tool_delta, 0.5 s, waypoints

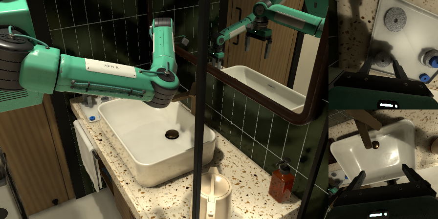R -15 568 1182, 0 100 0, 41 0 -91, 110. L -469 909 1571, 0 100 1, 58 1 -82, 59. Base. Camera 1746, -1 52 85, 100 3 0

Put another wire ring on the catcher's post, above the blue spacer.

R500500500 L501499507500500500482 B500500500
